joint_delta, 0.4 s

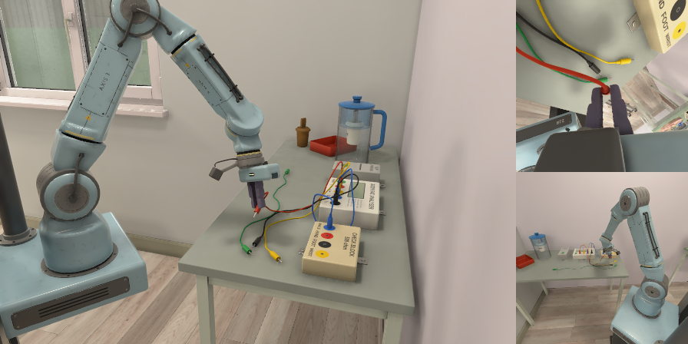R joints 0 22 -21 123 -33 39 -20, 436 -186 881, -4 -35 -94, 17 -93 34, 11. Torso joints 426. Base. Camera -16 -880 1268, 51 78 -35, 84 -55 0

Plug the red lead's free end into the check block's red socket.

R532493484493571379595489 B500500500
